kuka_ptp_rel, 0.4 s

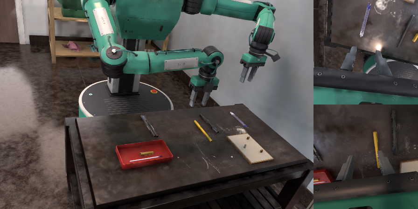R joints 62 -1 -77 86 61 -101 80, 505 133 125, -1 -1 -100, 0 100 -1, 50. L joints 87 77 -94 121 -94 84 -131, 462 397 208, 0 0 -100, 10 -100 0, 40. Torso joints 332. Base. Camera 1274 -464 641, -76 40 -51, 37 91 17

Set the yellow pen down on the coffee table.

END
